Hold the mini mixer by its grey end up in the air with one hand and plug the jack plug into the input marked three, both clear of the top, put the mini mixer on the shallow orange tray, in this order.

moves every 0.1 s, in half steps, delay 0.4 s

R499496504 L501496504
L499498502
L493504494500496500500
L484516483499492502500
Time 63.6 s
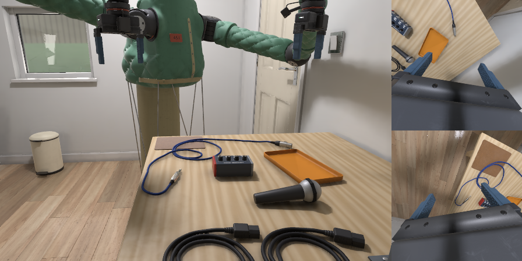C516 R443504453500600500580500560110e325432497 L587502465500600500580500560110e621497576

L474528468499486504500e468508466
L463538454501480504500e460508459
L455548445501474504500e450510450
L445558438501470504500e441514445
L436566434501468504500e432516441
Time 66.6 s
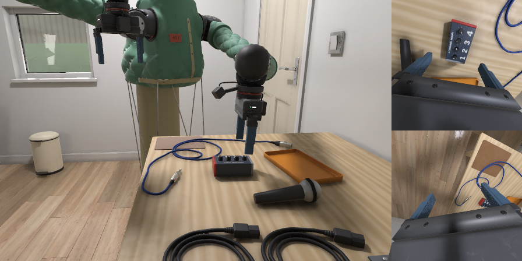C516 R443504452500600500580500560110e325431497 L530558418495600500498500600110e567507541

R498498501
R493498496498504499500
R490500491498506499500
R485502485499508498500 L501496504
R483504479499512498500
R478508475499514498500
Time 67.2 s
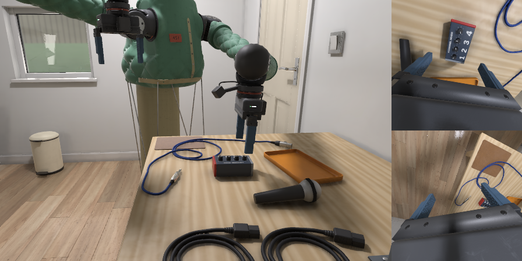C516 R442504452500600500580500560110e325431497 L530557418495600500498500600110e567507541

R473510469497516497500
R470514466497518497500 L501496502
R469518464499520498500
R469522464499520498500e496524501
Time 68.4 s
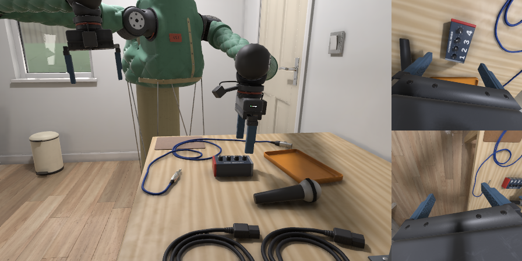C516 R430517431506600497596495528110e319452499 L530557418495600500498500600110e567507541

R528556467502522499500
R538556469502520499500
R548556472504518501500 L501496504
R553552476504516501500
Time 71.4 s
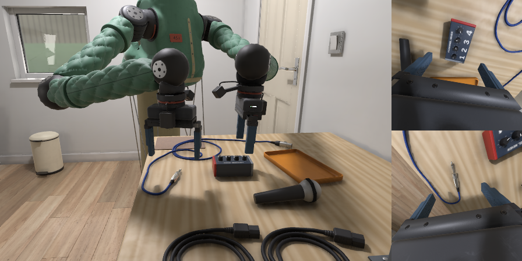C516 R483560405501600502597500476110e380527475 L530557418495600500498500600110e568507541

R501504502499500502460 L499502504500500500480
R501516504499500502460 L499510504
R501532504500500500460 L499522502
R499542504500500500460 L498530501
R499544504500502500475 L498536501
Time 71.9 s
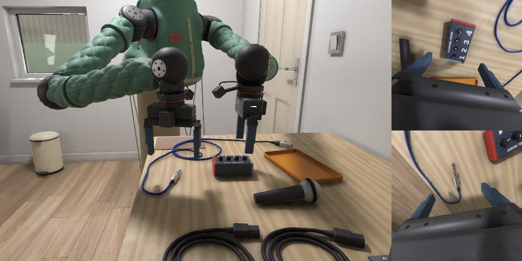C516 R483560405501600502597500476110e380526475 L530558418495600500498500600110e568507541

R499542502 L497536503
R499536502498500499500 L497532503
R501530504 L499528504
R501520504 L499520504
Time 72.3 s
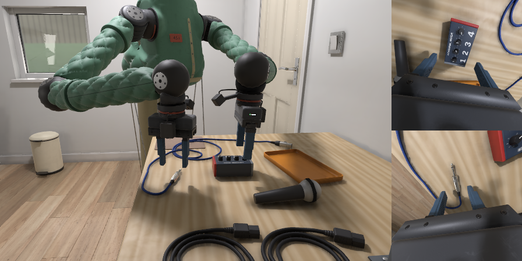C516 R483569406500600503597500475045e380529476 L530564418495600500498500600090e565510541

R501512502 L499512504
hold
R499498502
R499496502500500500460 L501496504498500499460
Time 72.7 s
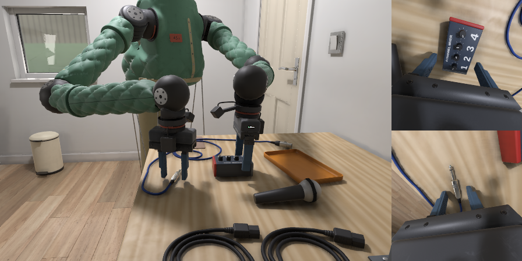C516 R483576406500600502597500476045e379530478 L529571418495600500498500600090e564512541

R499496502500500500460 L501498504498500499460
R499496502500500500460 L501498502500500500460
R499496502500500500470 L499496502500500500460
L499496502500500500490
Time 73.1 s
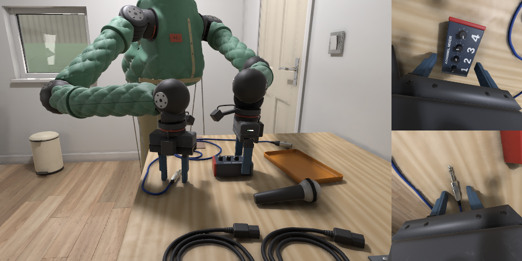C516 R483577406501600502597500476045e380531478 L529572418495600500498500600090e563513542

L499496504500500500490
R501496504 L499496504500500500490
hold
hold
R499496502
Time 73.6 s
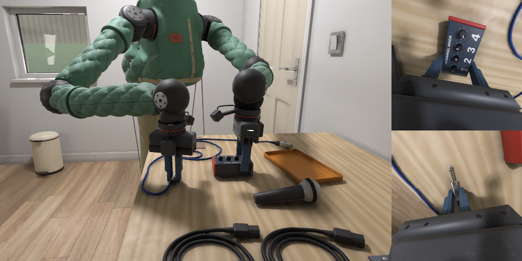C516 R483577406501600502597500476012e380531478 L529572418495600500498500600060e563513542

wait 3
R501482502e517506499 L499482504
R501466502e518502495 L499466504
R501446504500502500500 L501442502499498502500
R502432507502508499500 L503428503499496502500e496466486
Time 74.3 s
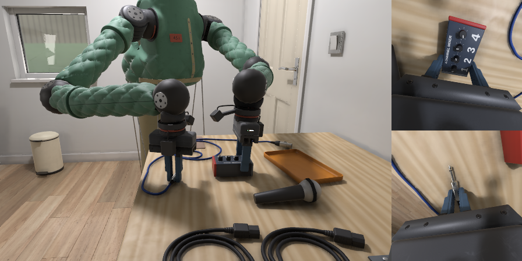C516 R483577406501600502597500476012e380531478 L529572418495600500498500600060e563513542

R507434512506520495500 L505430504498492501500e498466485
R512450522510534493500 L509446505498486499500
R519468528518548489500e507500496 L513466506496480499500
R522482533523560486500e504504499 L515476504496476501500
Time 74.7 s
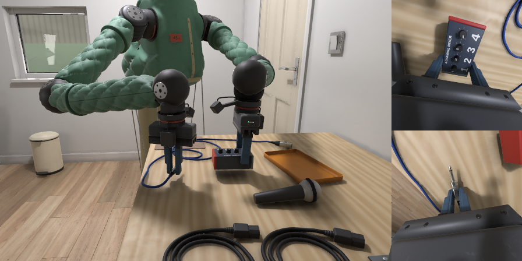C516 R483568406501600503596499473012e380529477 L529563418495600500497500600060e566510541

R521486535527564487500e510522509 L517482505496474501500
R524486538531564488500e518536518 L515480506493474502500
R523484536532562490500e522538517 L517482507493474502500
R525484536533562495500e524538517 L519482507495474503500
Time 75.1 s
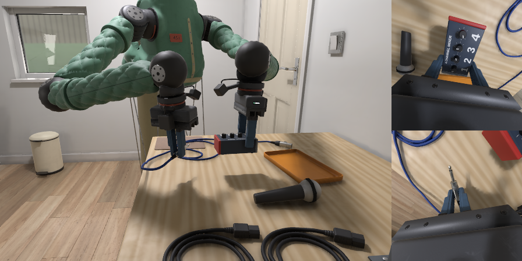C516 R487561411511599512582498443012e379529477 L532555418496600497483503599060e570508542

R529486537537560496500 L515482506495474503500
R533484539540560497500 L515482504495474503500
R539484538542558500500e525524507 L517484505495474503500
R543484537543558502500e518510501 L517482507495474503500
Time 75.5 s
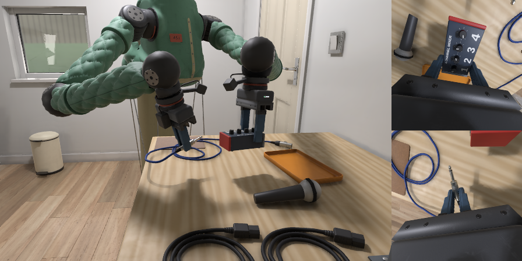C516 R492558418527593525548510413012e380536481 L536552419496600492464506593060e574510545

R545482538544554505500e524516503 L517482507493474502500
R545482540548552506500 L515480506493474502500
R545482538550550506500 L517482505495474503500
R544482534550548508500 L517482505494476505500
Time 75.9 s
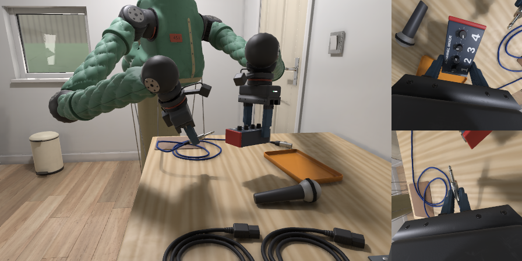C516 R500556426541583537508538408012e383540483 L539550419496599487447509584060e577512547

R543484525541538508500 L513486506494480505500
R540486514534528506500 L511488505497484503500e497496497
R536488498520516504500 L505490504498490501500
R531490486508508500500
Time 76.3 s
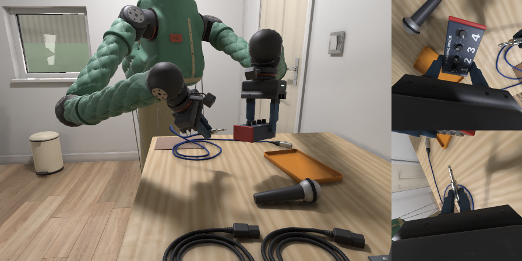C516 R508553432551572547478564426012e386545486 L542547420497599483433511574060e579513549

R523492484 L499496504
R515494490
hold
hold
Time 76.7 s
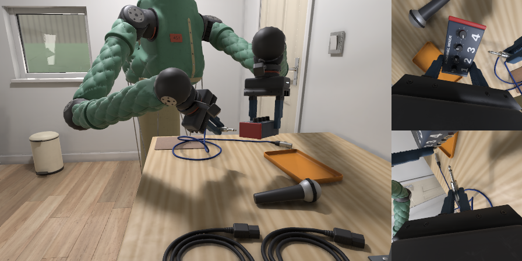C516 R516551433557564552464576446012e392549487 L544546420497598481426511566060e581514551

hold
hold
hold
hold
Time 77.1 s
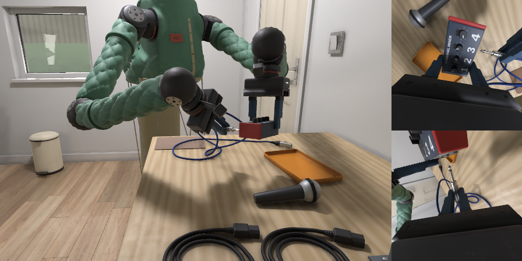C516 R519550431558563551464577447012e396548485 L544546420497598481426511566060e581514551

hold
hold
R499496502
R502496499
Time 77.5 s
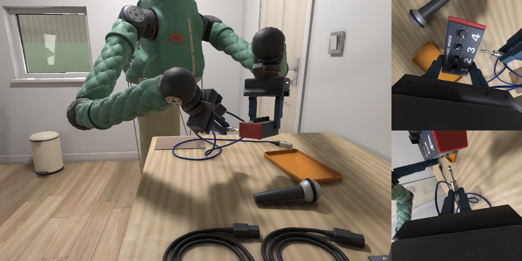C516 R519551431558563551464577447012e396548485 L544546420497598481426511566060e581514551

R506494495
R508494494499500502500
R510492493
R513492491
R513494491
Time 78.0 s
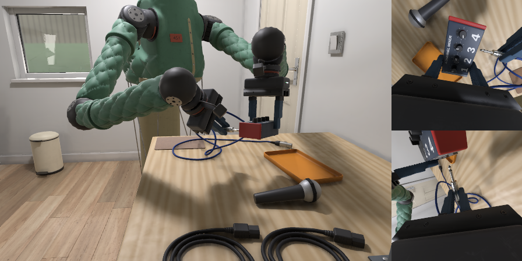C516 R519550431558563551464577447012e396548485 L544546420497598481426511566060e581514551

R513496491
R513494491e533500495 L499494504
R513494491500502500500 L498494506
R513494491 L496494507501502502500
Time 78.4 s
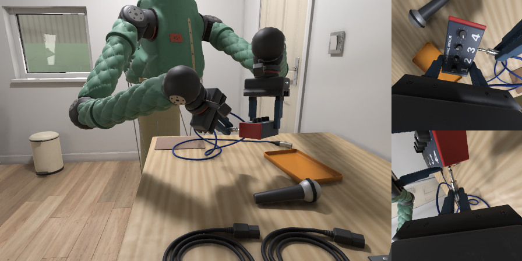C516 R522550428558564551463576447012e399547483 L544546420497598481426511566060e581514551

R513494491499502498500
R511494491 L496494507501504502500
R511494491 L493496509501506502500
R513494489 L491496510
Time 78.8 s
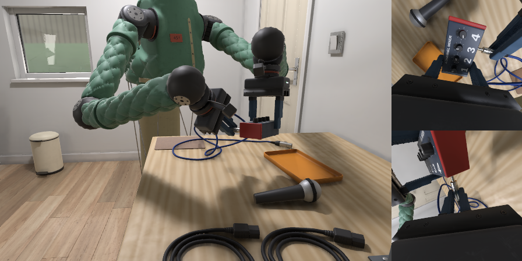C516 R524550426558563551463576447012e403546482 L544546420498598480425511566060e581514551

R513494489 L491496510503506503500
R513494491498504499500
R509494492
R509492492 L491494510
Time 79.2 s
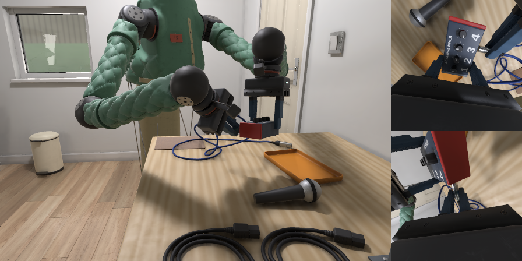C516 R526549425558563552464577447012e405546481 L544546420497598480426511566060e581514551

L488494511
hold
hold
R503496497 L489496509
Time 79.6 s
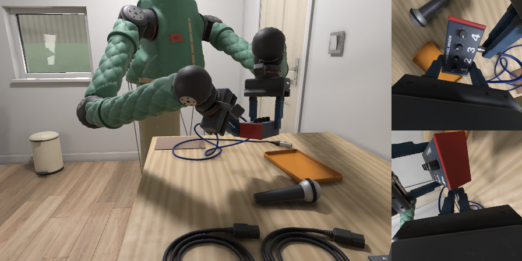C516 R527549423557563552464576446012e407545481 L544546420498598480425511565060e581514551

R501496498 L491496508501506502500
R498496501500504500500 L494494505501504502500
R497494503500502500500 L497494503500502500500
R497496503500500500500 L499494502500500500500
hold
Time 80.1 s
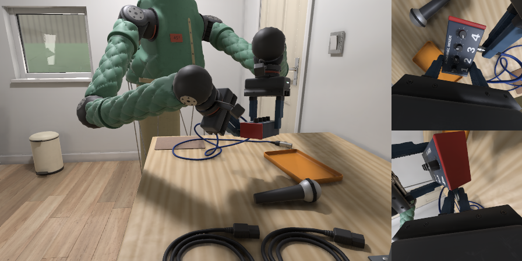C516 R527549423558563552464576447012e407545481 L544546420498598480425511566060e581514551

R499496504 L503494503498498499500
hold
hold
hold
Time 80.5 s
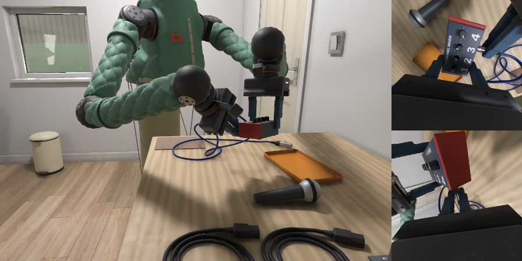C516 R527549424558563551464576447012e406545481 L544546420497598481426511566060e581514551

L501496502500500500500
R499496502500500500518
L501494504
L501494504
hold
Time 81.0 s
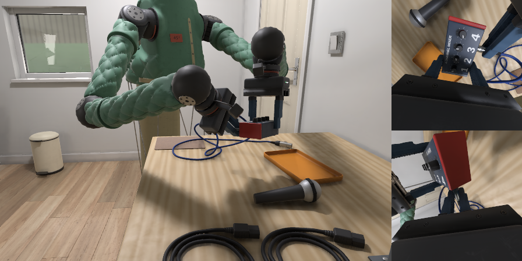C516 R527549424558563551464576447012e406545481 L544546420498598480426511566060e581514551

L499494502499500502500
hold
hold
hold
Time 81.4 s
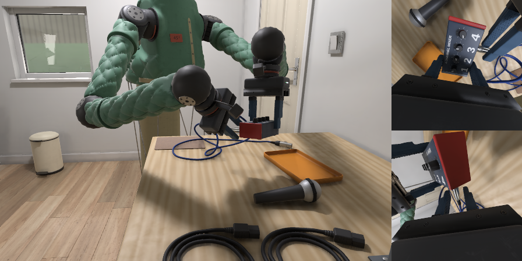C516 R527549423558563551464577447030e406545481 L544546420498598481426511566060e581514551

R494490498
R488482492 L501496504
R480472484 L505496504500504500500
R475468478500500500510 L514498502501508498500
R474468474 L539504501503518497500
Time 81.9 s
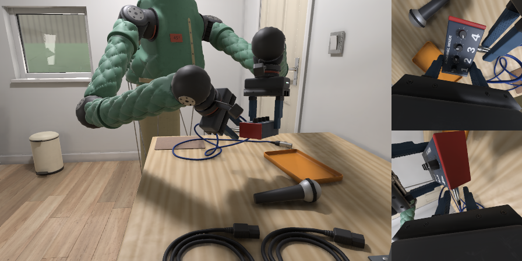C516 R526549423558563551464577447030e406545481 L544546420497598481426511566060e581514551

R477472472499500502520 L566514502507530498500
R481476472e519482485 L594520500511540497500
R485480473 L604522499512546495500
R486482475 L606524499511548497500
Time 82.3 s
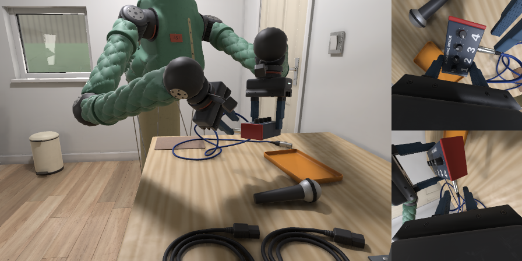C516 R522543418558563551464577447034e404541478 L548547420497598482431511571060e582513551

R486480477 L602528500511548497500
R489486482 L579528500507538498500
R493488490 L551532502504526499500e465472469
R495492496 L528528504
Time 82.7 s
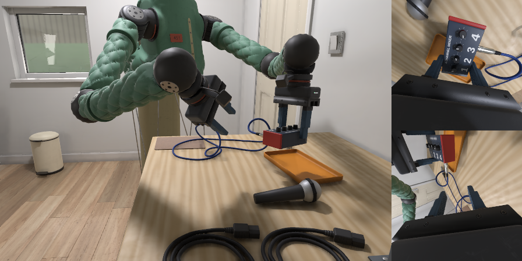C516 R518540413557564552463576447050e405539476 L566552419496600491453506588060e585509550

L510518503500504500500
R501496502 L501508504
R501494502 L499500504
hold
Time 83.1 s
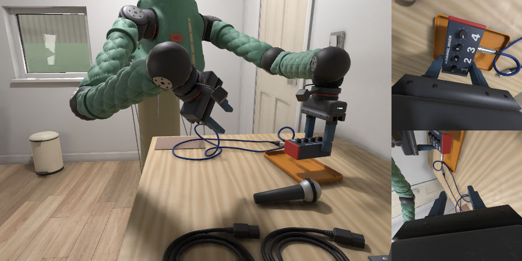C516 R516538409558564551463576447050e405536474 L581560418496600498477500597060e584504548

L499494504
hold
hold
L499502504
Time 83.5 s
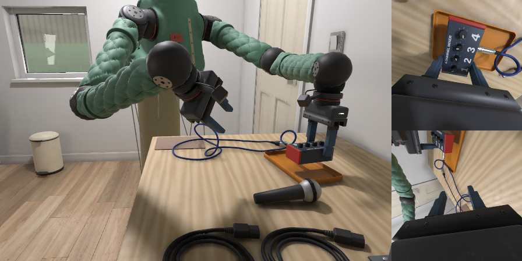C516 R516538408557564551463576447050e405535474 L582563419496600499477500597060e584504548

L499510504
L498518501
L498524501
L497524503
L501520504
L501510504
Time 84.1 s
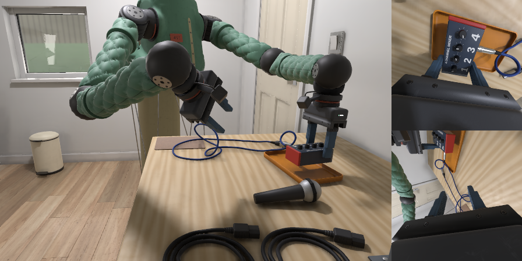C516 R516538408558564551463576447050e405535474 L582564419496600499477500597060e583504547

L498506506
hold
hold
hold
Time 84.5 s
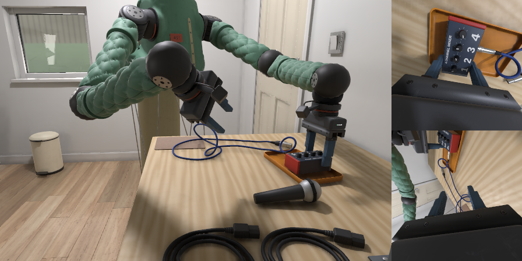C516 R516538408557564551463576447050e405535474 L581570418496600499477500597060e580506547

L501496504498500499522
hold
hold
L499496504
L499490504
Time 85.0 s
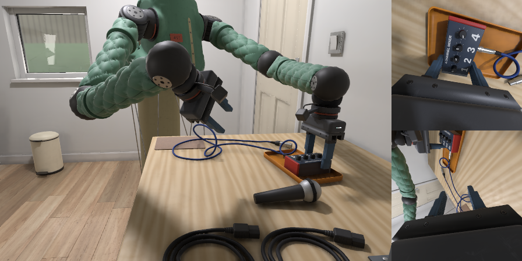C516 R516538408558564551463576447050e405535474 L581571418496600499477500597060e580507547

L499480504
L499460504
L499436504
L499412504e492456477
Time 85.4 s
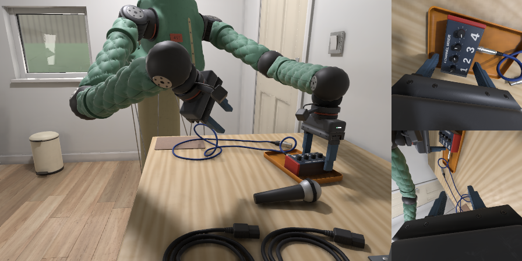C516 R516538408557564551463576447050e405535474 L581571418496600498477501597082e581507547

L499398504e496444476
L501404504
L501428504
L499458504
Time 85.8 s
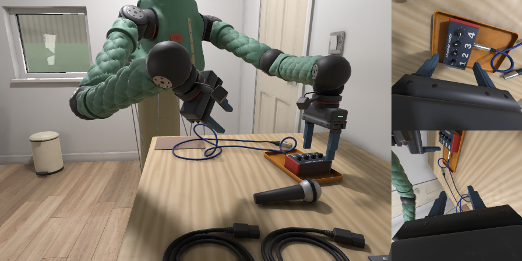C516 R516538408557564551463576447050e405535474 L581562418496600498477501597082e583505548

L499480502
hold
L499496504
hold
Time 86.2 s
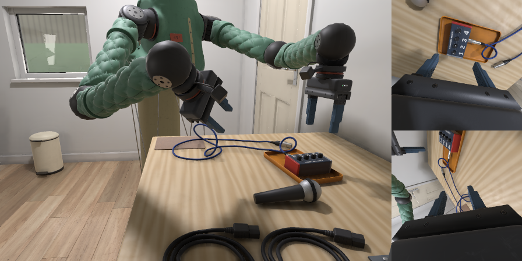C516 R516538408558564551463576447050e405535474 L581545418496600498477501597082e587497548

hold
hold
hold
hold
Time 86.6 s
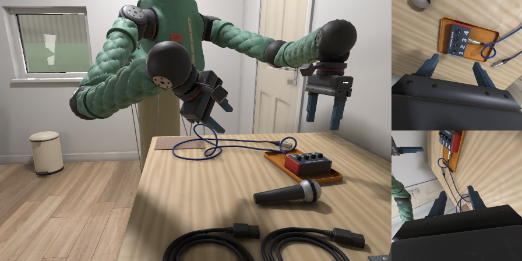C516 R516538408557564551463576447050e405535474 L581544418496600498477501597082e587496547

hold
hold
hold
hold
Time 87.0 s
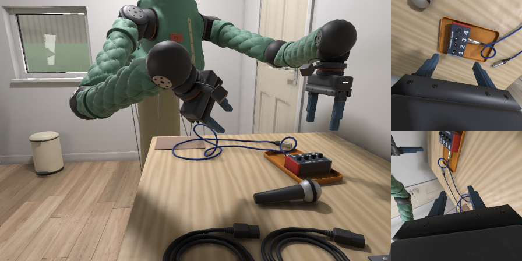C516 R516538408557564551463576447050e405535474 L581544418496600498477501597082e587496547

hold
hold
hold
hold
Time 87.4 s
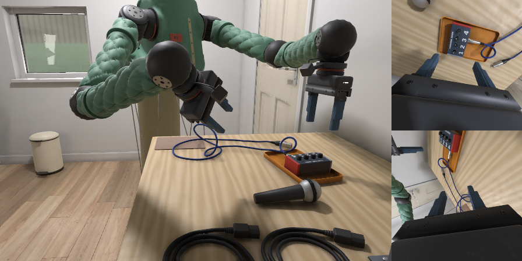C516 R516538408557564551463576447050e405535474 L581544418496600498477501597082e587496547

done
